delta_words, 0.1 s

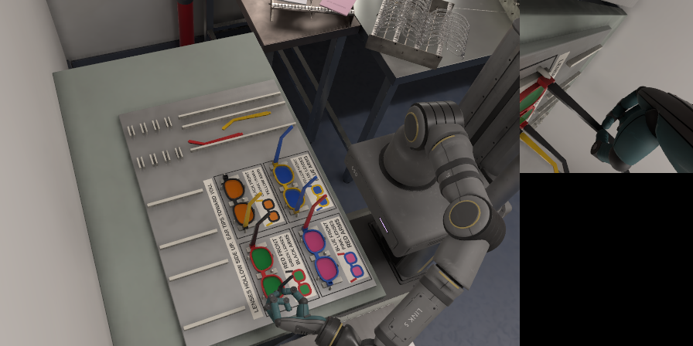R 120 974 330, -35 6 93, -94 -1 -35, 0, tips 15 30 91, 15 46 92, 6 38 53. Base. Camera 1088, 7 85 52, 100 -9 0

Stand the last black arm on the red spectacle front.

R open 4t500497500i500503500m500500501 B500500500
